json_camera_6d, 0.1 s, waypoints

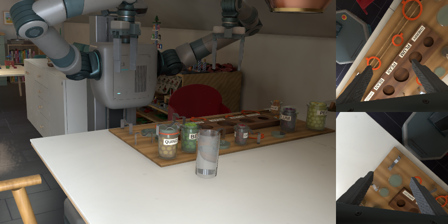R -155 -161 1325, -4 97 23, 46 -19 87, 88. L 248 -191 1534, -3 97 25, 97 9 -23, 95. Base. Camera 1171, 3 -97 -24
{"right": {"position": [-0.155, -0.161, 1.325], "rotation": [-0.889, -0.143, 0.435, 0.456, -0.187, 0.870], "gripper": 0.088}, "left": {"position": [0.248, -0.191, 1.534], "rotation": [0.248, -0.230, 0.941, 0.968, 0.091, -0.233], "gripper": 0.095}, "base": [0.000, 0.000, 0.000]}

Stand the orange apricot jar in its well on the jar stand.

{"right": {"position": [-0.149, -0.150, 1.305], "rotation": [-0.831, -0.162, 0.533, 0.556, -0.178, 0.812], "gripper": 0.087}, "left": {"position": [0.270, -0.179, 1.553], "rotation": [0.260, -0.225, 0.939, 0.965, 0.100, -0.243], "gripper": 0.071}, "base": [0.000, 0.000, 0.000]}
